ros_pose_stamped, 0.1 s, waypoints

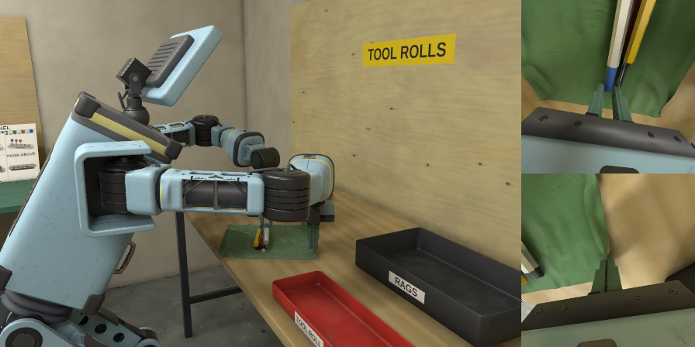R 560 -189 29, 1 0 -100, 89 -45 0, 2. L 509 20 29, 0 0 -100, -88 47 0, 16. Base. Camera 11 -1136 501, 37 90 -24, 92 -39 -2
right_pose: {position: {x: 0.5603, y: -0.1891, z: 0.0286}, orientation: {x: -0.852, y: -0.523, z: -0.004, w: 0.000}}
right_gripper: {position: 0.0018}
left_pose: {position: {x: 0.5092, y: 0.0197, z: 0.0295}, orientation: {x: 0.515, y: -0.857, z: 0.000, w: 0.003}}
left_gripper: {position: 0.0161}
base: {forward: 0.0000, left: 0.0000, turn_left: 0.000}

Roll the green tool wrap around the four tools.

right_pose: {position: {x: 0.5601, y: -0.1885, z: 0.0289}, orientation: {x: -0.853, y: -0.522, z: -0.005, w: 0.000}}
right_gripper: {position: 0.0008}
left_pose: {position: {x: 0.5102, y: 0.0222, z: 0.0341}, orientation: {x: 0.517, y: -0.856, z: -0.003, w: 0.004}}
base: {forward: 0.0002, left: -0.0004, turn_left: 0.000}
